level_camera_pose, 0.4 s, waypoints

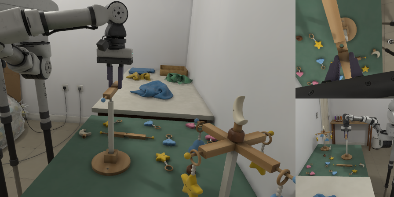R -102 167 666, 0 100 -1, -100 0 6, 21. Base. Camera 456, 1 30 95, 100 -5 0
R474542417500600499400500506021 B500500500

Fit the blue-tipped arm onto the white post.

R472544416500600499400500506000
